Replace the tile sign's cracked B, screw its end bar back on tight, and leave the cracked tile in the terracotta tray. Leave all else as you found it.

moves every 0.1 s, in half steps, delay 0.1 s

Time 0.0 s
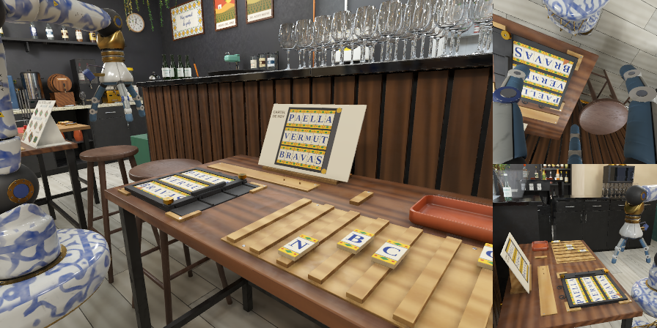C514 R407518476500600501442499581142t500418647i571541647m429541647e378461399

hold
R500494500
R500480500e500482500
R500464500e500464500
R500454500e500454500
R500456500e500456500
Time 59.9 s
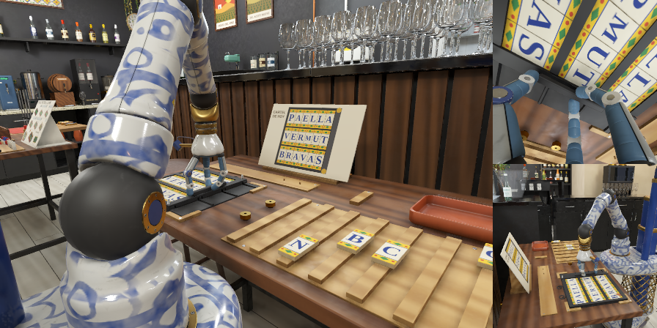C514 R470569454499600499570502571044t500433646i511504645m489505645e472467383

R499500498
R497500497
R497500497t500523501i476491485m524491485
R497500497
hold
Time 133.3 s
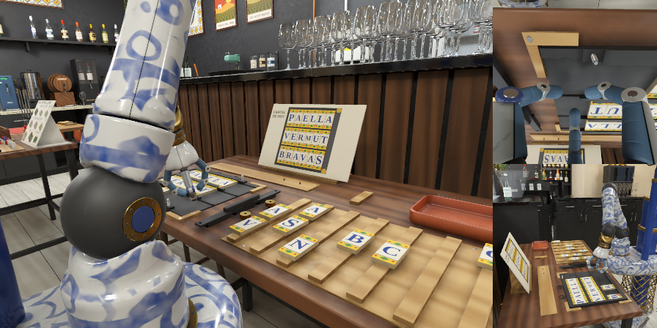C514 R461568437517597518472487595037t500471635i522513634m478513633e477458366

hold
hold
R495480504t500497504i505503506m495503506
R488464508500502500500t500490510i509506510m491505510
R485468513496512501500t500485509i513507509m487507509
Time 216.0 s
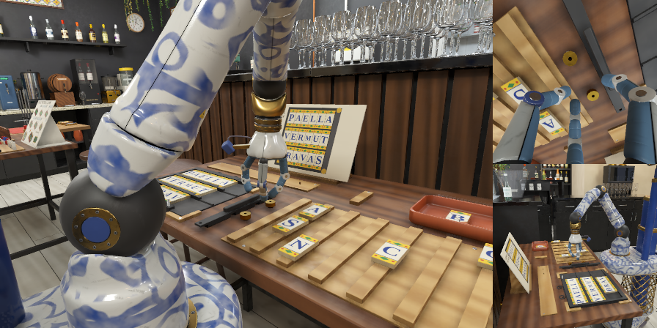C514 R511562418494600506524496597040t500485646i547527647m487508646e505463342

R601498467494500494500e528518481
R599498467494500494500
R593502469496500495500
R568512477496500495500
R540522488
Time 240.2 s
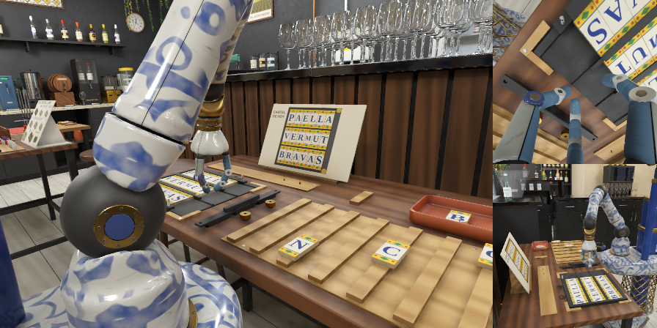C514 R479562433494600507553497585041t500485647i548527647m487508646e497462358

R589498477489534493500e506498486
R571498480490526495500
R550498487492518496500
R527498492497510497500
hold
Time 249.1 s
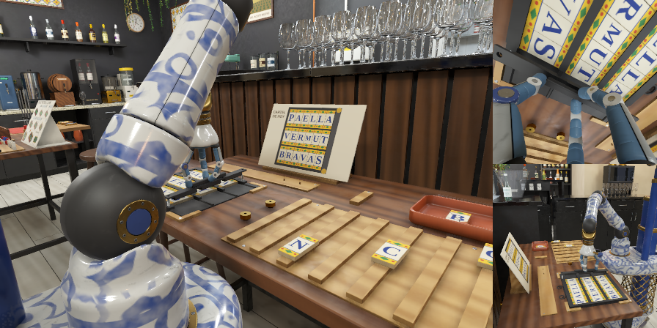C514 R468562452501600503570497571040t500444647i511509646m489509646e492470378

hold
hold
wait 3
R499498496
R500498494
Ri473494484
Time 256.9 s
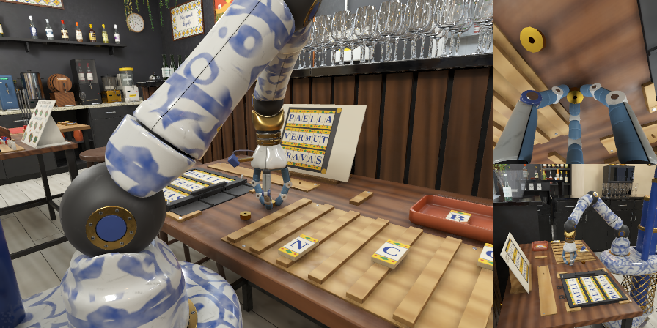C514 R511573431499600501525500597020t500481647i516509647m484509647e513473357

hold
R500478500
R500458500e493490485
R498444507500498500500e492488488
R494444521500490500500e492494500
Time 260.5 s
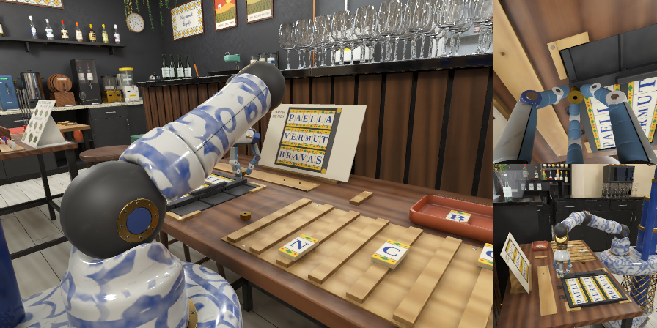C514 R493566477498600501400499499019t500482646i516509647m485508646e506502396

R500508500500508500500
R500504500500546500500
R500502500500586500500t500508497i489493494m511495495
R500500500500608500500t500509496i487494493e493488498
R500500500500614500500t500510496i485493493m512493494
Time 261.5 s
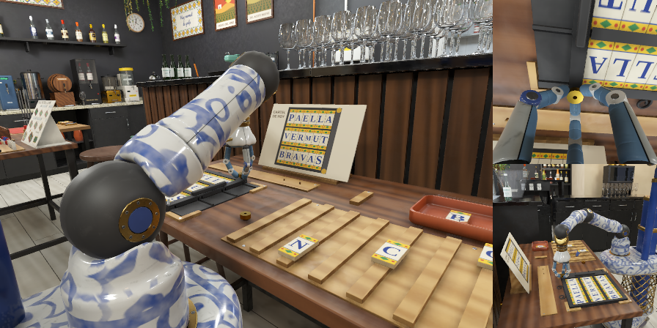C514 R493567477499600501466499594019t500482646i516508646m486509646e503498395

Rt500509496i487495494m511493495
R498500501t500506498i492497497m506496497
R495500497t500502499i497499499m502499499
R493498492t500499500i501500500m500501500
R490498488t500499500m500501500
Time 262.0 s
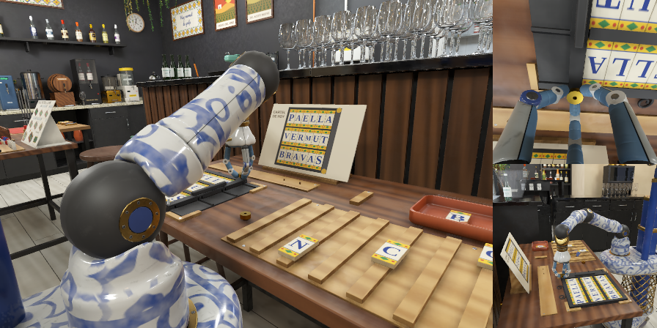C514 R493567477499600501466499594021t500481646i516509646m483510647e503498395

R491498486t500498500i503501500m501500499
R498498480t500497500i503502500m502499498
R504500474t500494500i506503500m500500498
R501500470i505503500m501497497
R493500471i503503500
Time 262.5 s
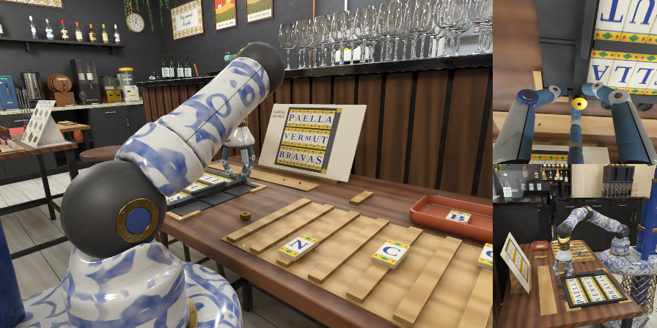C514 R492567472499600501466498594036t500476646i521511646m474517649e505495392

R482500474m506494496
R475500479m509495496
R469498489m510498497
R469498501m509499498
R475500514
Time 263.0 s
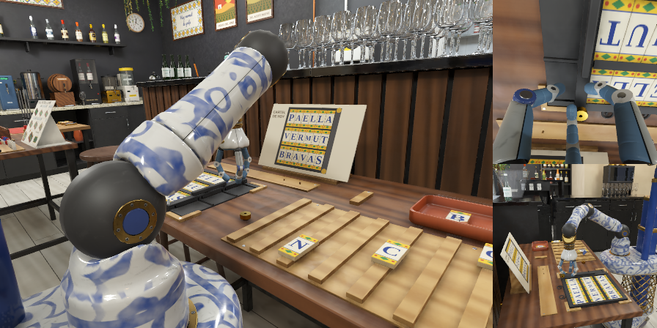C514 R486567468499600501467499594034t500474646i522513646m478507644e505490389

R484502524m504504501e489520520
R499502530m501506502
R509500531m498508503
R518502526m495509504
R526502517m492507504
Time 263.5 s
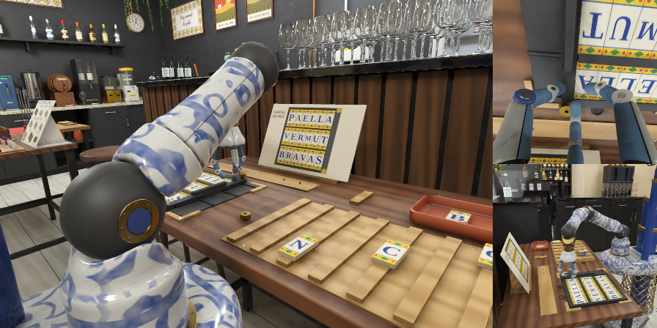C514 R485567474499600501466499594030t500474646i522513646m486511643e503494393

R531502507m490506504
R530502497m491504503
R524500484m494502502
R516500476m496499501
R502498474m499497500
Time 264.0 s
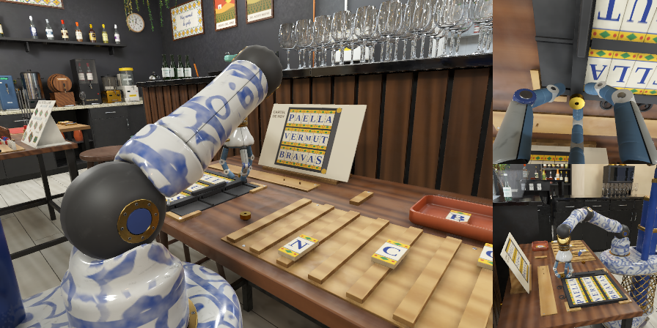C514 R492567473499600501466499594041t500474646i522513646m474522649e505495392

R494498473m502494499
R482498474m503492498
R473500479m507491497
R467500489m510493497
R469500501m511496497e494502506
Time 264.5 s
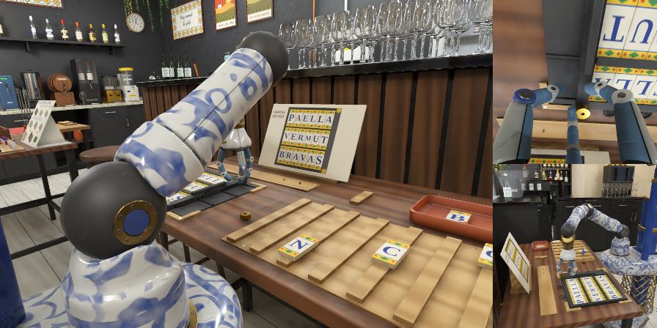C514 R489567467499600501467499594040t500474646i522513646m470511648e506491388

R474498516m509498498e492512515
R481500527m507502499
R495502531m503505500
R508502533m500508502
R519502528m496510503
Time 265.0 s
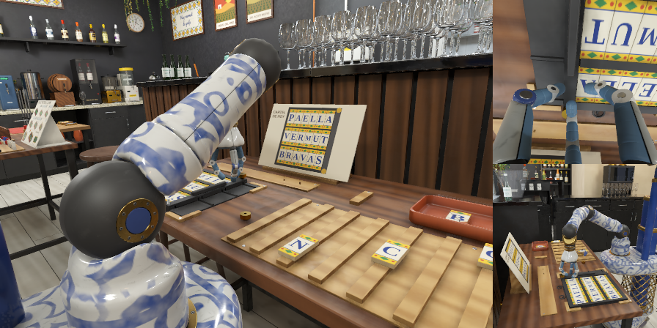C514 R485567472499600501467499594029t500474646i522513646m485504642e504493392

R525504520m493512504
R531504507m489511505
R531504499m486509505
R527502487m485504505
R518500478m489498503
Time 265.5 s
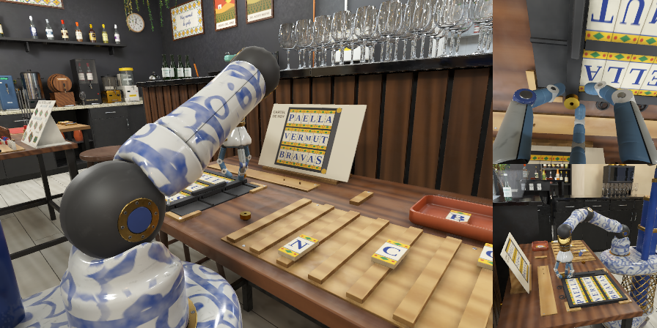C514 R491567475499600501466499594038t500474646i522513646m479522647e503496394

R504500474m494496501
R494500473m499496500
R484500476m502495499
R473500479m506495499
R468498491m509496498
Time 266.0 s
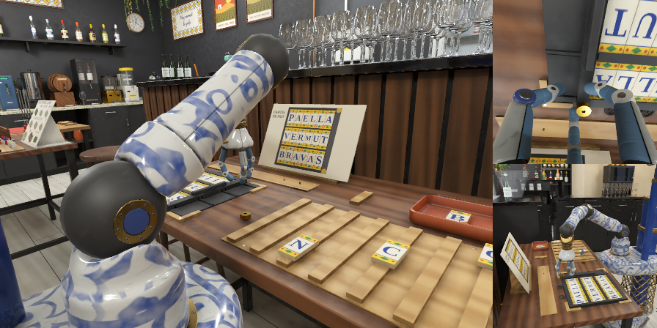C514 R490567468499600501467499594043t500474646i522513646m467515649e507492389

R470498503m511497498
R476500516m513501497
R481500527m512505498e490522522
R495502533m507509500e491526524
R508504533m500508502
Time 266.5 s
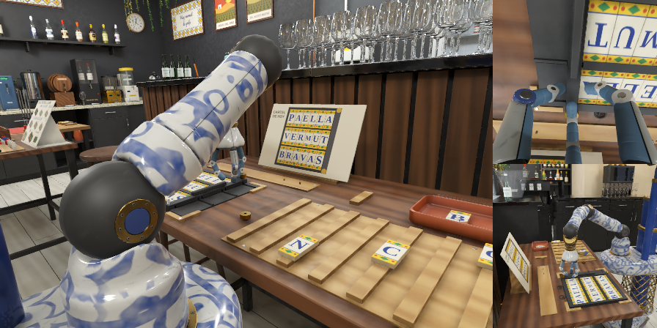C514 R484567470499600501467499594031t500474646i522513646m482506644e504492391

R519502528m497509503
R527502519m493508504
R536502516m491506504
R540502513m490503503
R527500506m492500501
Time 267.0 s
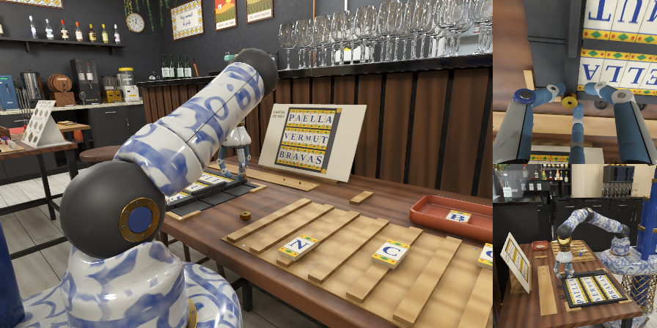C514 R490567476499600501466499594036t500474646i522513646m480518647e503497395

Rm497497500
Rm500496499
Rm502496499
hold
R494500494
R489500485
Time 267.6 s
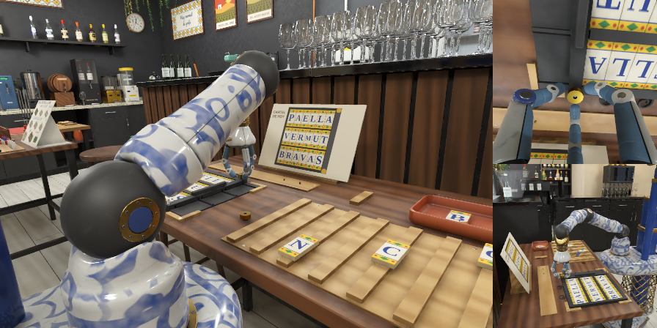C514 R493567477499600501466499594036t500474646i522513646m477514647e503498395

R495500478
R504500474
R502500472
R493500471m504495499
R482500474m506495498
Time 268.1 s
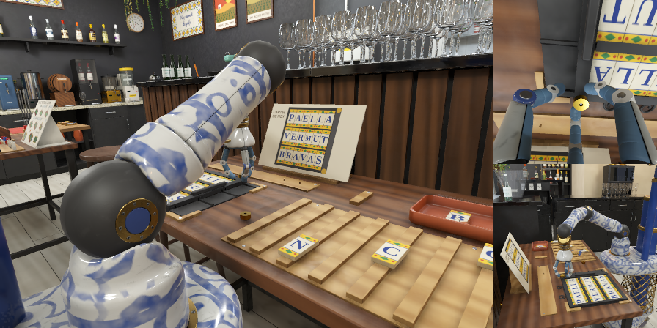C514 R492567471499600501466499594040t500474646i522513646m472516648e506493390

R473500479m509496497
R467500489m510497497e499498498
R467500502m509499498
R476500516
R485502526
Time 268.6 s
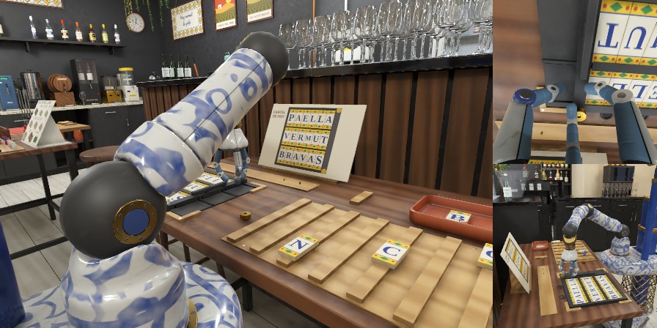C514 R486567468499600501467499594033t500474646i522513646m480506645e505492390

R499502530m501506501
R508502531m498508502
R518502526m495509503
R524502518m492507504
R530502508m490505504
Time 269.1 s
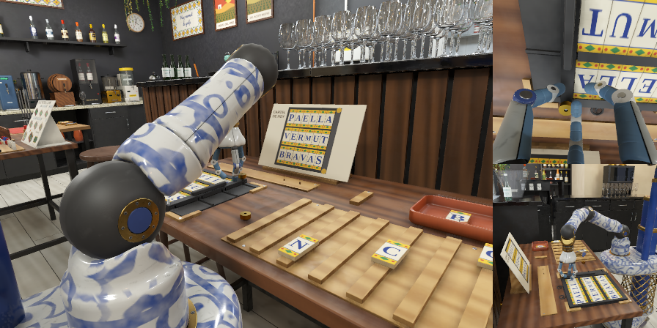C514 R486567474499600501466499594031t500474646i522513646m486513644e502495394

R528500496m493503502
R524500484m492498501
R514498477m497499500
R502500474m499496500
R494500473m501495499
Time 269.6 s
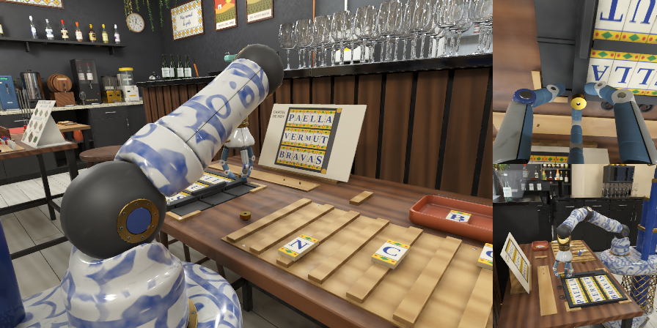C514 R492567472499600501466499594041t500474646i522513646m473520648e506494391

R482500474m504492499
R473500479m507492498
R467498489m511494497
R469500501m511496497
R474500516m511501498e490512516
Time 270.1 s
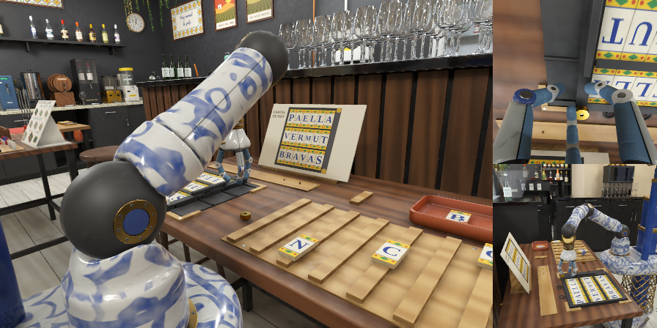C514 R488567467499600501467499594039t500474646i522513646m470509647e506491388

R483500526m508505499e489520520
R495502531m504508501
R508502533m499508502
R517502528m495509503
R525502520m492508504
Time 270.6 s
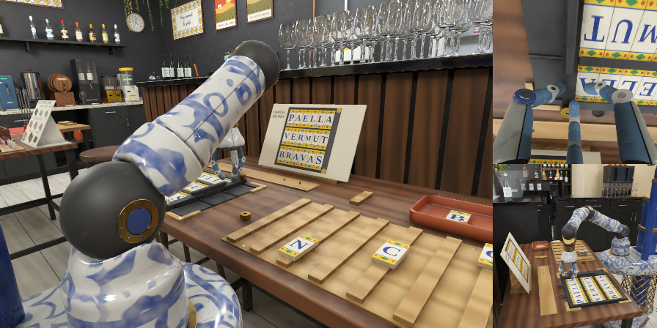C514 R485567474499600501466499594029t500474646i522513646m487509643e502495394

R530502508m489507504
R530502497m489506504
R525502486m489500502
R516500476m492496501
R502500474m497497500
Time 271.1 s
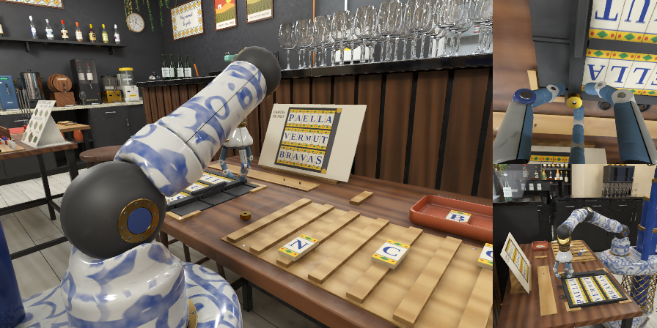C514 R491568474499600501466499594039t500474646i522513646m476520648e504496393

R494498473m500495500
R482500476m503495499
R473500479m507494498
R468500491m510495498
R470500503m511496497
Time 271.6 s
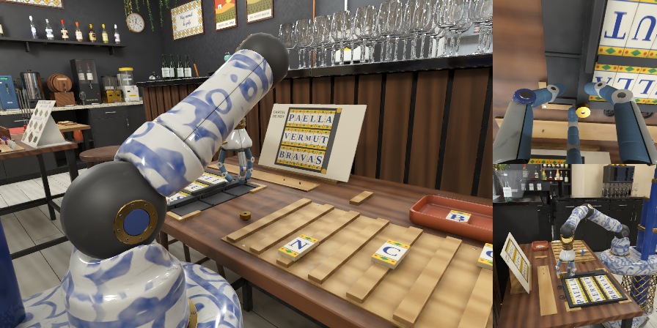C514 R489568468499600501467499594042t500474646i522513646m467513648e506491388

R476500516m511499498e492512515
R482500524m509504499
R495502531m505507501
R506502534m501509502
R520502530m497511503
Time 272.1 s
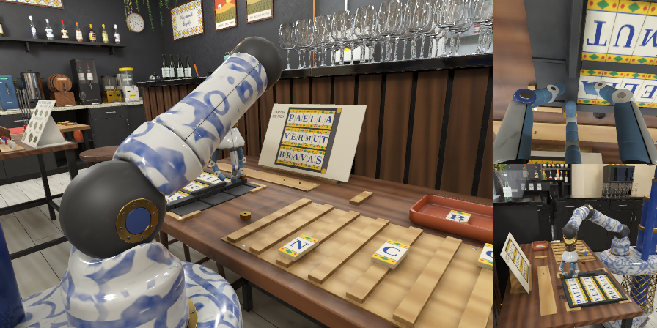C514 R484567471499600501467499594030t500474646i522513646m483504643e504493392

R527504521m494512504
R536502516m490510504
R540502513m489508504
R527500506m490502502
R509500501m496496500
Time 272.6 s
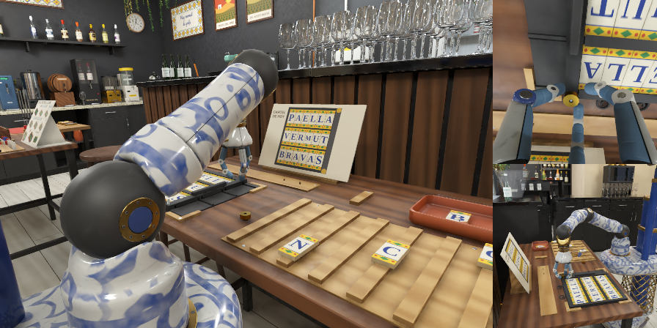C514 R492568476499600501466499594037t500474646i522513646m480519647e503497395

Rm499493499
Rm501495499
Rt500502500i498499500m502497500
Rt500505500i496498500m504497500
Ri496498500m504497500
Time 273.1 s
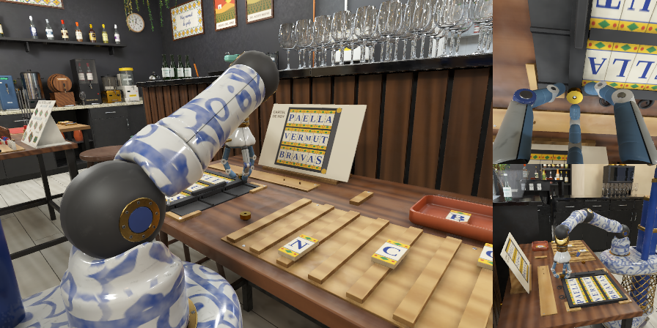C514 R493568477499600501466499594035t500475646i522512646m477514647e503498395

Rt500505500i496498500m505497500
Rt500505500i496498500m505497500
Rt500505500i496498500m505497500
Rt500499500i496497500m505497500
Rt500501500i500499500m501499500
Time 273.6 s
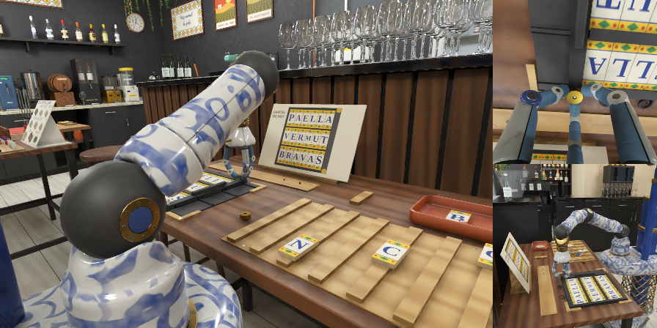C514 R493568477499600501466499594022t500481647i516509647m483510648e503498395

Rt500507497i493496497m508496496
Rt500513495i487493493m514492492
R500500500500504500500t500516493i482490490m518490489
R500498500500520500500t500515493i483491490
R501498502500536500500m518489490
R500498500500546500500m517489490
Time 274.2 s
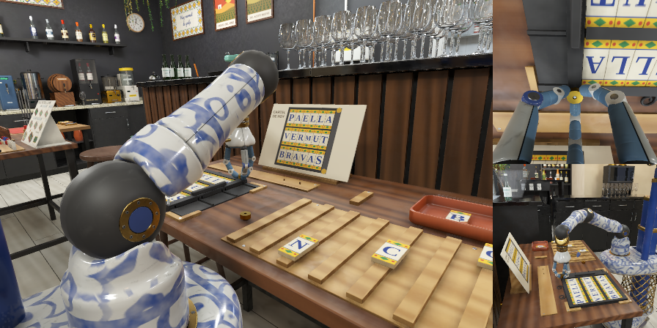C514 R493568477499600501475499597019t500483647i515507646m485510646e503497395

R500498500503548501500i483493490e499496498
R500498500503548501500t500512494i485495492m514490492
R500498500500548500500
R500498500500548500500t500510496i487496494m511491494
R500498500500548500500m511490493
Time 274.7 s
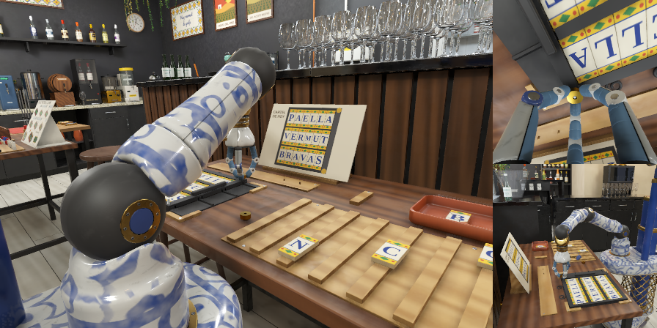C514 R493568477499600501518499598019t500483646i515508646m485510647e501496395

R500498500500548500500
R500498500500548500500t500510495i487496494
R500498500501548502500e500498500
R500498500500548500500
R502498499500548500500t500511495i485496493m512488492
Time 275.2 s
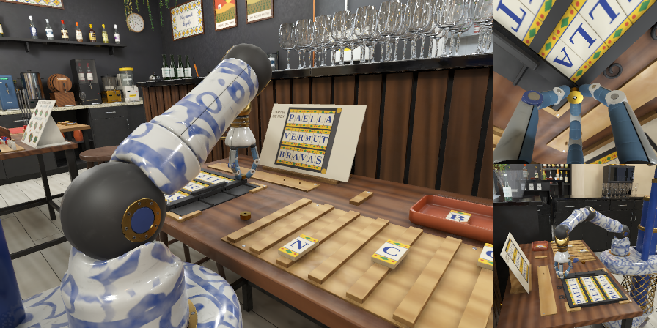C514 R493568477499600501558500581019t500483646i516507646m485510647e500495395

R500498500500548500500t500512494i482496491m513486491
R500498500500548500500t500514493i480496490m515485490
R500498500500548500500
R501498497500548500500i480497490m514484489
R501498497500546500500
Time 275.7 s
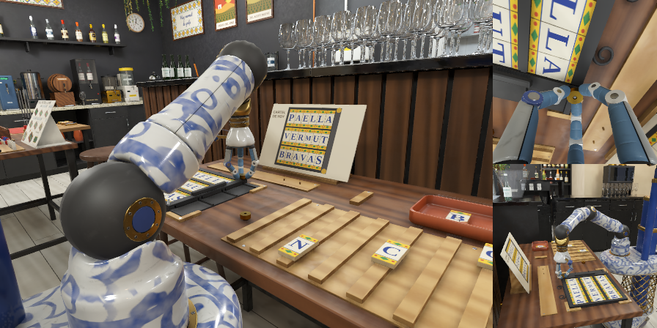C514 R493568477499600501587501550019t500483646i516506646m486512646e498493396

R501498497500536500500i479498490m513482490
R500498500500524500500m511481490e503500497
R500498500500518500500
R500498500500518500500m509480490
R499498498502518499500
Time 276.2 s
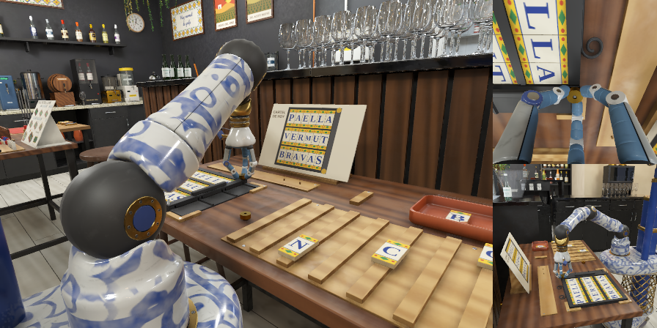C514 R493568477499600501597501526019t500483646i515509646m487512646e497492396

R499498498502516499500m509479490
R500498500500516500500
R500500500500498500500
hold
hold
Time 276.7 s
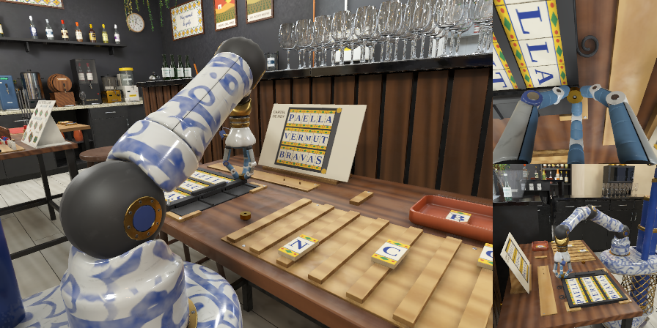C514 R493568477499600502598501520018t500483646i514510646m487511646e497492395

Rt501515493i482494491m509479491
hold
Rt501512495i486495493m509484493
Rt500505498i494498498m503494498
Rt500499500i500501500m500500499
Rt500499500i501501500m499500500
Rt500498500i501501500m498500500
Rt500498500i501501500m498500500
Rt500495500i504502500m495501500
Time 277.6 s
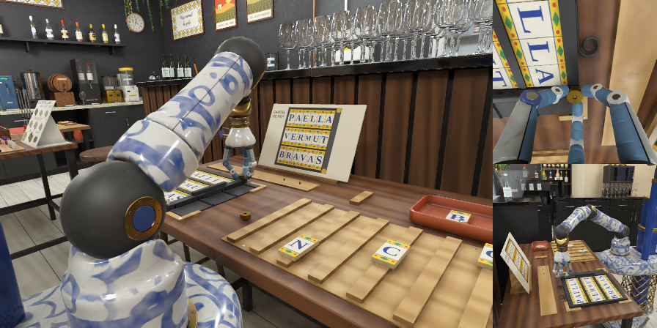C514 R493568477499600502598501520023t500480647i516511646m486513646e497492395

Rt500494500i506503500m492501500
Ri505502500m494500500
hold
hold
Ri501500500
Rm499500500
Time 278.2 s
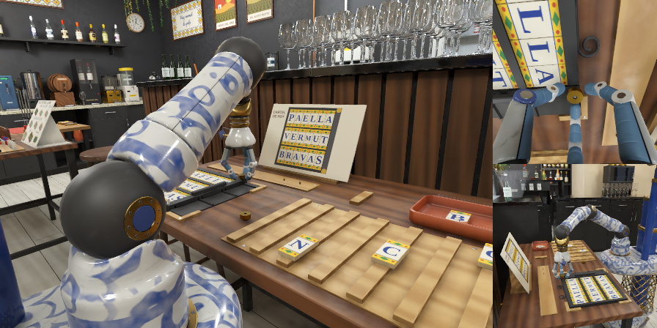C514 R493568477499600502598501520036t500474647i523513647m478514646e497492395

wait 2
R500480494
R500464485500498500500
R502466458500480500500
R504480430500462500500
R505490406500452500500
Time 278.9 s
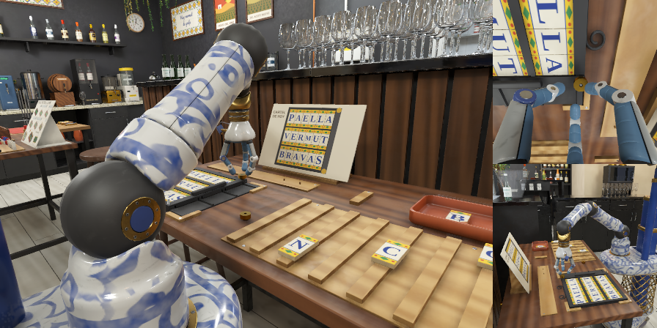C514 R493562469499600502595500533037t500474647i523513647m477514646e499483387

R504496398498448501500e533448417
R504500396498446501500e531454417
R505500394498446501500e522458416
R503500394496446501500e516460416
R505500394496446501500e510464415
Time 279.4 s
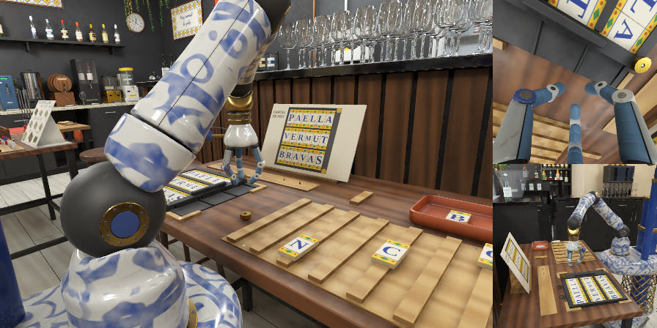C514 R494562445499600503572499569037t500474647i523513647m477514646e505472369

R506500396496446501500e505466415
R503502394496448501500e501472414
R504502405496450501500e501478420
R504502419498456501500e502486430
R502510447498472501500
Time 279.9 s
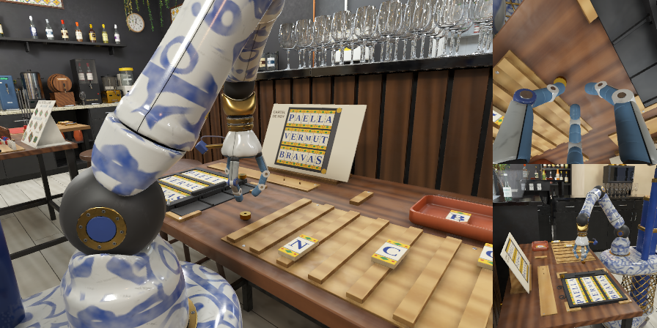C514 R495562419499600502534499594037t500474647i523513647m477514646e505464347

R501518475
R500514492
R499504498499500503500
R500500500
hold
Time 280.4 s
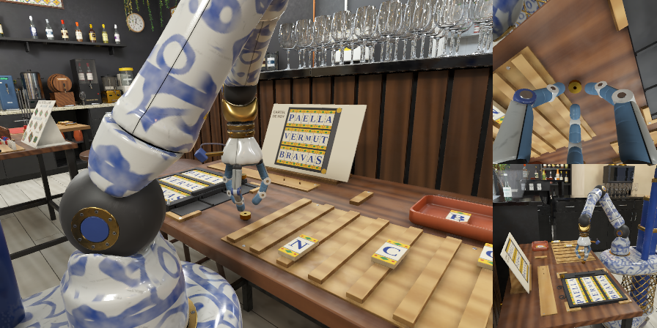C514 R495564413498600501526500597037t500474647i523513647m477514646e506463342

hold
hold
hold
R500518500
R503534501
R503538501
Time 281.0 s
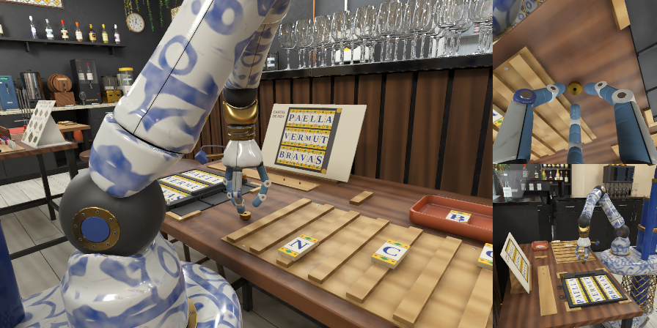C514 R495568414498600501526500597037t500474647i523513647m477514646e507464343

R500532500
R500518500
hold
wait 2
R500500500t500504500i498498500m501499500
Rt500506500i496497500m503498500
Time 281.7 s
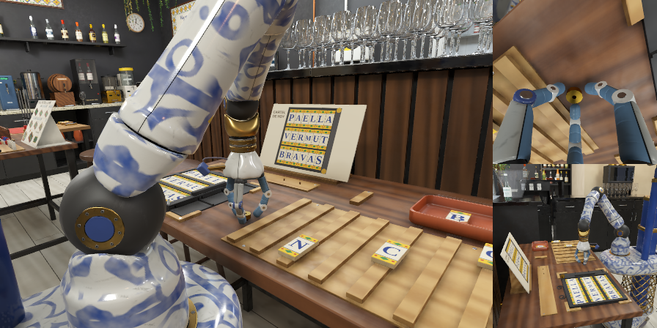C514 R495572414498600501526500597037t500474647i523513647m477514646e508466346

Rt500506500
Rt500506500i496498500m503498500
Rt500506500i496498500m503498500
Rt500506499i496498500m503498500
Rt500501499i499500500m504498500
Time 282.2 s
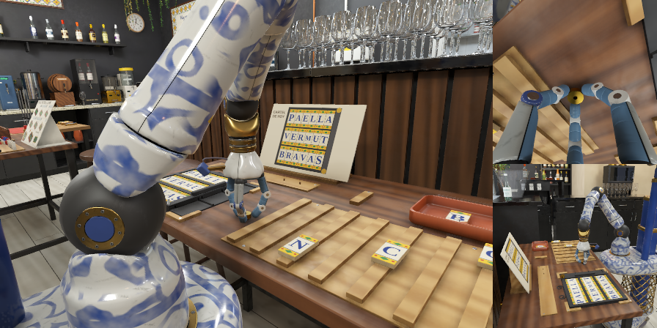C514 R495572414498600501526500597024t500482647i518510647m481511646e508466346

Rt500502499i498499499m501499500
Rt500506497i493495496m506496497
Rt500510496i489493494m509494495
Ri490493495
hold
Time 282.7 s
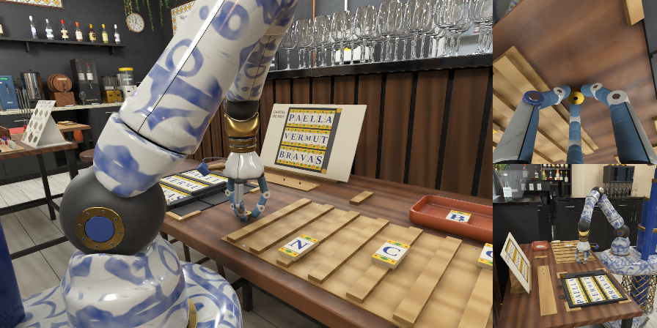C514 R495572414498600501526500597021t500484646i517510646m483510646e508466346

Rt500508497m508495496
hold
hold
R500478500
R498458501
